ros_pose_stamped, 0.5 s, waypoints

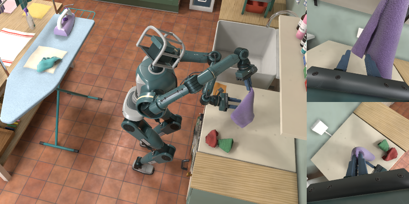R 572 -50 1188, 43 -32 -84, -60 -80 0, 4. L 556 -28 1005, 99 12 -7, 12 -99 0, 40. Base. Camera 309 -1239 2458, -14 60 -79, 97 24 0
right_pose: {position: {x: 0.5717, y: -0.0502, z: 1.1880}, orientation: {x: 0.912, y: -0.301, z: 0.265, w: 0.090}}
right_gripper: {position: 0.0043}
left_pose: {position: {x: 0.5559, y: -0.0285, z: 1.0051}, orientation: {x: -0.731, y: -0.044, z: -0.680, w: 0.039}}
left_gripper: {position: 0.0398}
base: {forward: 0.0000, left: 0.0000, turn_left: 0.000}

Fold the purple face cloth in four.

right_pose: {position: {x: 0.5719, y: -0.0499, z: 1.1879}, orientation: {x: 0.911, y: -0.303, z: 0.265, w: 0.090}}
right_gripper: {position: 0.0000}
left_pose: {position: {x: 0.5770, y: -0.0293, z: 1.0053}, orientation: {x: -0.732, y: -0.020, z: -0.681, w: 0.015}}
base: {forward: -0.0001, left: 0.0001, turn_left: 0.000}
